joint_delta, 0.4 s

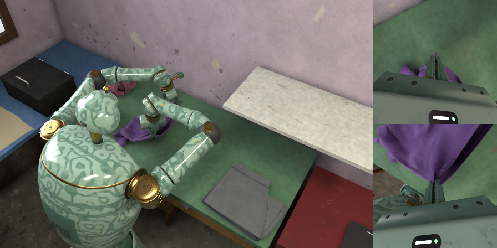R joints 121 18 -92 111 -106 97 13, 428 0 137, 1 11 -99, 77 -64 -6, 4. L joints 117 16 -99 71 -105 78 -6, 672 31 137, 30 -26 -92, -63 -77 1, 4. Torso joints 193. Base. Camera -346 -727 1296, 57 40 -72, 57 -82 0

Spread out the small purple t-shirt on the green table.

R561527549473556535385502 L564555522542511547549501 B500500500
